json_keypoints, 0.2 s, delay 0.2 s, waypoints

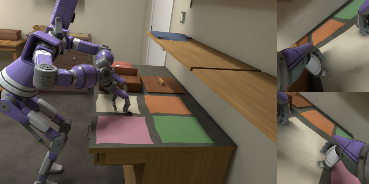R 505 -308 18, -1 0 -100, 100 3 -1, 32, tips 15 24 125, 21 70 126, 4 71 126, -12 70 122. L 503 -117 21, 1 0 -100, -100 -3 -1, 37, tips 15 -21 125, 21 -73 126, 4 -73 126, -12 -73 122. Base. Camera 436 -1433 585, 13 92 -38, 99 -11 9
{"right": {"points": [505.6, -308.2, 137.6, 478.7, -308.7, 17.7, 530.8, -307.3, 17.4], "thumb": [15.0, 23.6, 124.5], "index": [21.2, 70.2, 125.9], "middle": [4.1, 71.3, 126.2], "ring": [-12.3, 70.1, 121.7]}, "left": {"points": [501.8, -117.0, 141.3, 474.0, -117.7, 21.1, 531.2, -116.1, 21.4], "thumb": [15.4, -20.5, 124.7], "index": [21.2, -72.9, 125.5], "middle": [4.1, -72.6, 125.6], "ring": [-12.5, -72.8, 121.5]}, "base": [0.0, 0.0, 0.000]}

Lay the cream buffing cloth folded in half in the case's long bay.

{"right": {"points": [499.7, -306.8, 145.6, 473.1, -308.0, 25.8, 524.5, -306.7, 25.4], "thumb": [14.9, 24.0, 124.5], "index": [21.2, 71.1, 126.5], "middle": [4.1, 69.8, 125.2], "ring": [-12.3, 70.2, 121.6]}, "left": {"points": [499.1, -116.9, 146.8, 470.9, -117.6, 26.6, 528.8, -115.9, 27.0], "thumb": [15.6, -20.1, 124.7], "index": [21.2, -72.8, 125.6], "middle": [4.1, -72.5, 125.6], "ring": [-12.4, -72.9, 121.5]}, "base": [0.1, -0.4, 0.001]}
